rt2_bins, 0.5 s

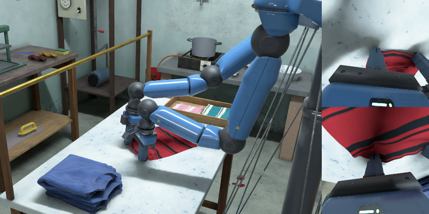R 601 132 17, 8 19 -98, -79 61 5, 2. L 490 223 16, 11 -9 -99, 78 -61 14, 2. Base. Camera -20 1340 759, 34 -86 -39, -92 -39 5

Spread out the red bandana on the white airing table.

0 128 128 126 128 128 128 251 128 128 124 128 128 128 255 128 128 128
